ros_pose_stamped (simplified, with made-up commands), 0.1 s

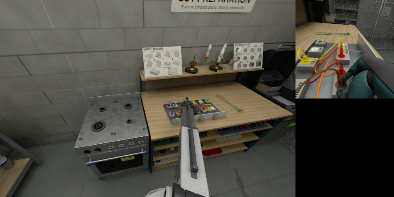R 706 -495 51, 50 -22 -84, -38 -92 1, 3, tips 15 33 122, 15 66 123, 6 36 86, -8 30 77, -18 32 67. Base. Camera 38 150 825, 77 -18 -61, -23 -97 0
pose: {position: {x: 0.7063, y: -0.4951, z: 0.0513}, orientation: {x: 0.941, y: -0.187, z: 0.276, w: 0.060}}
gripper: {position: 0.0029}
thumb: {thumb_x: 0.0150, thumb_y: 0.0332, thumb_z: 0.1220}
index: {index_x: 0.0152, index_y: 0.0656, index_z: 0.1227}
middle: {middle_x: 0.0065, middle_y: 0.0364, middle_z: 0.0862}
ring: {ring_x: -0.0084, ring_y: 0.0303, ring_z: 0.0767}
little: {little_x: -0.0179, little_y: 0.0322, little_z: 0.0675}
base: {forward: 0.0000, left: 0.0000, turn_left: 0.000}

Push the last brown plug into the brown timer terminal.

pose: {position: {x: 0.7065, y: -0.4954, z: 0.0516}, orientation: {x: 0.941, y: -0.187, z: 0.276, w: 0.060}}
gripper: {position: 0.0039}
thumb: {thumb_x: 0.0150, thumb_y: 0.0313, thumb_z: 0.1220}
index: {index_x: 0.0153, index_y: 0.0636, index_z: 0.1227}
middle: {middle_x: 0.0065, middle_y: 0.0368, middle_z: 0.0865}
ring: {ring_x: -0.0085, ring_y: 0.0304, ring_z: 0.0771}
little: {little_x: -0.0179, little_y: 0.0329, little_z: 0.0709}
base: {forward: -0.0001, left: 0.0000, turn_left: 0.000}
